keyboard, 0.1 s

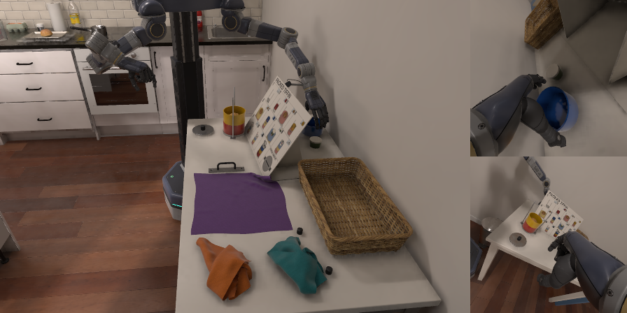R -371 504 1284, 21 98 1, 98 -21 0, 38, tips 15 10 124, 15 84 126, 6 44 74, -10 40 66, -21 39 59. L 364 702 1357, 9 100 1, -25 2 97, 96, tips 15 22 118, 21 -117 118, 4 -117 119, -12 -118 115, -28 -114 95. Base. Camera 1604, 0 55 83, 100 0 0

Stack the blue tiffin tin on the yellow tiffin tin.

R> x1 L> f3 s1
